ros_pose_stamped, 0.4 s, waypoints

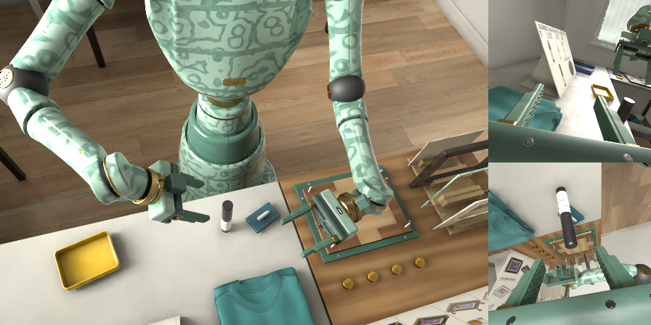R 474 -118 196, -3 71 -70, -100 -3 1, 70. L 569 76 172, 35 -94 0, -94 -35 1, 70. Base. Camera 817 -127 945, -49 13 -86, 15 99 7
right_pose: {position: {x: 0.4741, y: -0.1184, z: 0.1964}, orientation: {x: -0.663, y: 0.642, z: 0.278, w: 0.265}}
right_gripper: {position: 0.0700}
left_pose: {position: {x: 0.5692, y: 0.0759, z: 0.1718}, orientation: {x: 0.583, y: -0.402, z: 0.577, w: 0.407}}
left_gripper: {position: 0.0700}
base: {forward: 0.0000, left: 0.0000, turn_left: 0.000}

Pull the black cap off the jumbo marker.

right_pose: {position: {x: 0.4721, y: -0.0931, z: 0.1672}, orientation: {x: -0.663, y: 0.643, z: 0.278, w: 0.266}}
left_pose: {position: {x: 0.5691, y: 0.0758, z: 0.1715}, orientation: {x: 0.583, y: -0.402, z: 0.577, w: 0.407}}
base: {forward: 0.0002, left: 0.0000, turn_left: 0.000}
